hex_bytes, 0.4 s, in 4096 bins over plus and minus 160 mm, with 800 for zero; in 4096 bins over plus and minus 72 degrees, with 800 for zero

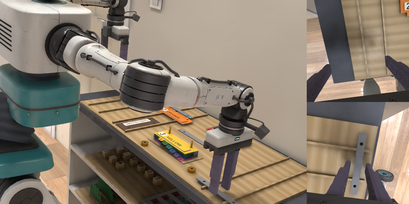R 238 562 913, 0 100 0, -80 0 -59, 35. L -114 446 1537, 0 100 0, 59 0 -81, 128. Base. Camera 1399, 4 35 94, 99 -11 0

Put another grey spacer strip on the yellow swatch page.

7FD80184D800800800B94800800800800800800000800800800
